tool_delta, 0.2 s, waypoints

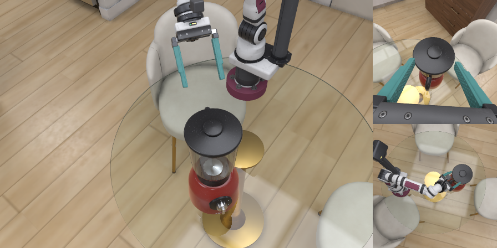R 1 562 553, 17 67 -72, -97 0 -23, 80. Camera 1030, -6 80 60, 100 7 0

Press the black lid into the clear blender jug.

R500500495500499500500
